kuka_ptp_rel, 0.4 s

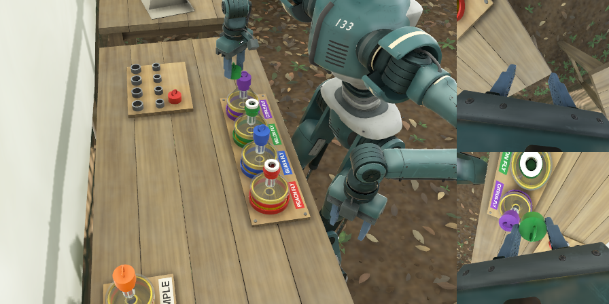R joints 110 51 -104 135 -81 82 -33, 316 -166 219, 1 -1 -100, 91 42 1, 43. L joints 103 100 -105 124 -93 90 -126, 301 432 177, 0 0 -100, -49 87 0, 59. Torso joints 445. Base. Camera 804 901 1053, -28 -64 -71, -92 40 0

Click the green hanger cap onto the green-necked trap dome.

R: PTP_REL {A1 -3.82, A2 -16.56, A3 0.80, A4 -2.23, A5 -2.93, A6 -4.02, A7 14.36}
R: GRIP(38.8)
L: PTP_REL {A1 0.00, A2 -0.03, A3 0.01, A4 0.14, A5 -0.04, A6 0.03, A7 0.17}
